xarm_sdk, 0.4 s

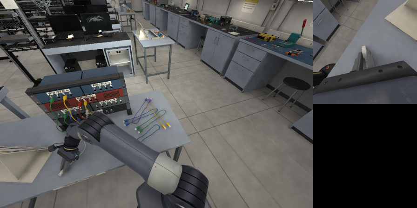R 403 535 19, -47 52 -71, 73 68 1, 14. Base. Head -20 45. Camera 18 127 753, 66 -24 -71, -34 -94 0
arm.set_servo_cartesian([402.8, 535.3, 18.6, 179.4, -44.6, 133.3])
arm.set_gripper_position(105)
base.move(0.0, 0.0, 0.0)
head.move(-20.1, 45.0)

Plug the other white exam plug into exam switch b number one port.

arm.set_servo_cartesian([402.7, 535.6, 25.3, 179.3, -44.6, 133.4])
arm.set_gripper_position(2)
base.move(0.0, -0.1, 0.0)
